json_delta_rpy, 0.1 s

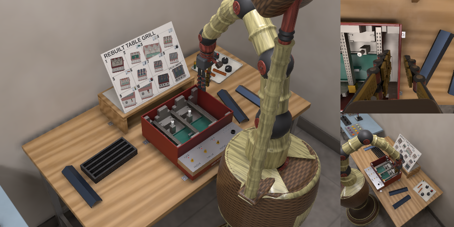R 515 -232 191, 0 0 -100, -6 -100 0, 26. Base. Camera -389 1013 1503, 48 -53 -70, -74 -67 0

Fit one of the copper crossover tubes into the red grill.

{"arm": {"position": {"x": 17.8, "y": -19.8, "z": -0.9}, "rotation": {"roll": -0.3, "pitch": -0.1, "yaw": 0.6}}}
